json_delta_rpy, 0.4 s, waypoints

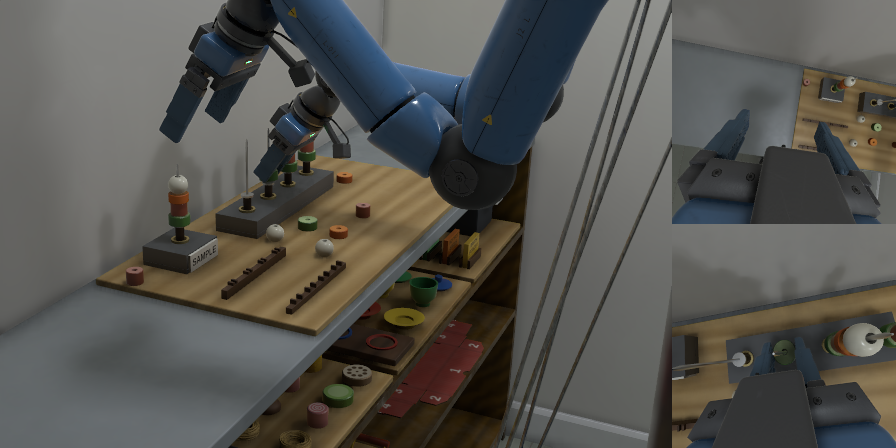R 587 -334 97, 56 -12 -82, -21 -98 0, 31. L 548 118 308, 49 -10 -87, -21 -98 0, 94. Base. Camera 108 1289 651, 20 -91 -36, -97 -22 2

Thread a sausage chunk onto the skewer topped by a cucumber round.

{"right": {"position": {"x": 0.7, "y": -1.0, "z": -0.2}, "rotation": {"roll": -0.1, "pitch": 0.2, "yaw": 0.0}, "grip": 0.49}, "left": {"position": {"x": 0.8, "y": -0.4, "z": -0.3}}}
